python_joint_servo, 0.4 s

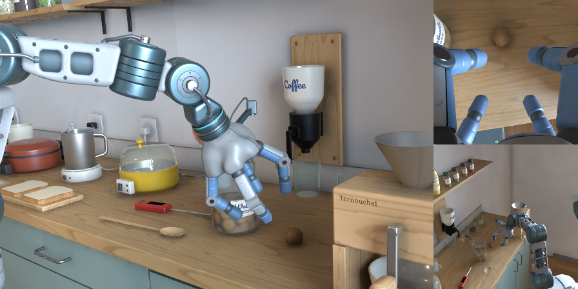R joints -48 96 14 95 -21 42 108, 568 -184 114, 49 -16 -86, -68 -68 -26, 74, tips 0 -44 157, 49 0 158, 0 49 158, -49 0 158. Torso joints 538. Camera -124 -701 389, 74 65 -20, 65 -76 -6
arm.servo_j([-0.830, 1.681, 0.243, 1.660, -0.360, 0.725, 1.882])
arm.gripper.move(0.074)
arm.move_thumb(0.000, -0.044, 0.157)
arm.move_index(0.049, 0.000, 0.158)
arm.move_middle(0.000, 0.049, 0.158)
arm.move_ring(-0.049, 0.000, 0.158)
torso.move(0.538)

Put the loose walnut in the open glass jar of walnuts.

arm.servo_j([-0.694, 1.549, 0.452, 1.434, -0.519, 0.830, 2.005])
arm.gripper.move(0.059)
arm.move_thumb(0.000, -0.038, 0.156)
arm.move_index(0.039, 0.000, 0.157)
arm.move_middle(0.000, 0.039, 0.157)
arm.move_ring(-0.039, 0.000, 0.157)
